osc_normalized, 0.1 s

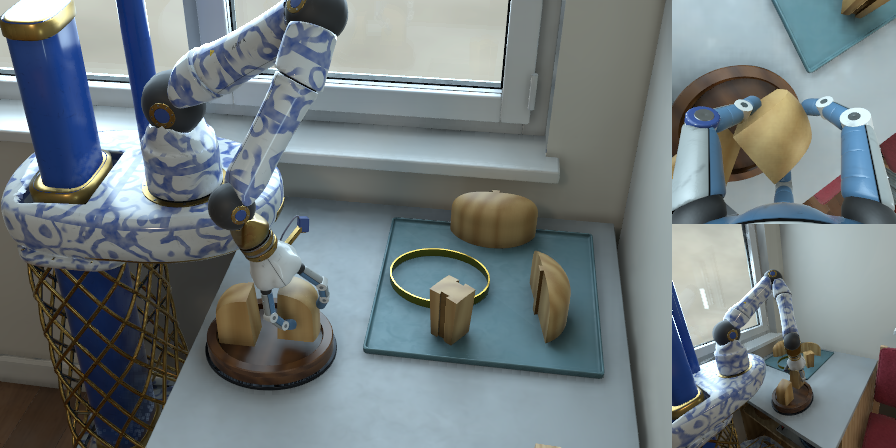R 316 -172 113, 37 19 -91, 51 -86 3, 54, tips 0 -37 146, 27 15 145, -32 18 146. Base. Camera 613 -1321 1112, -16 80 -57, 98 18 -2

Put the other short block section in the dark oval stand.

[-0.001, 0.001, -0.005, 0.000, 0.000, 0.000, 0.45, 0.000, 0.000, 0.000, 0.000, 0.000, 0.000, 0.000, 0.000, 0.000, 0.000, 0.000, 0.000]
